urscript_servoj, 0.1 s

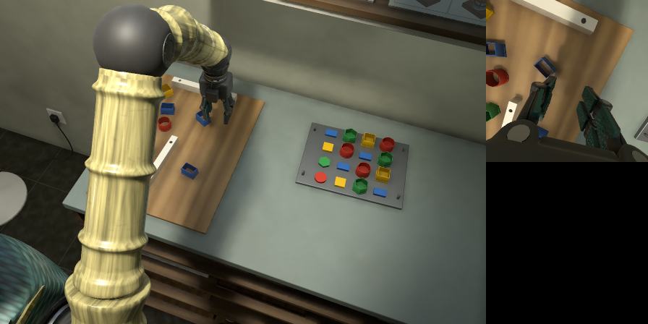R joints 140 -4 3 96 2 -44 1, 791 -158 94, 1 0 -100, 5 -100 0, 49. Torso joints 601. Base. Camera -14 -488 1091, 54 17 -82, 31 -95 1
servoj([2.4485, -0.0761, 0.0489, 1.6754, 0.0376, -0.7623, 0.0137])
rq_move(143)
set_torso([0.601])
set_base([0.000, 0.000, 0.0000])

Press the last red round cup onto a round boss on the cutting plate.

servoj([2.4601, -0.1342, 0.0989, 1.6906, 0.0690, -0.7547, 0.0623])
set_base([0.000, 0.000, 0.0002])
